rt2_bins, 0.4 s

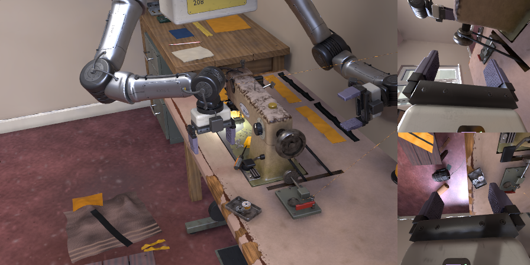R 508 -202 955, 0 0 -100, 0 100 0, 94. L 523 211 955, -1 -99 -17, 0 17 -99, 94. Base. Camera 1555 -586 1628, -82 27 -50, 35 93 -7

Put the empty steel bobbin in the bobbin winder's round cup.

0 128 128 128 128 128 128 0 128 128 128 128 128 128 0 160 126 130
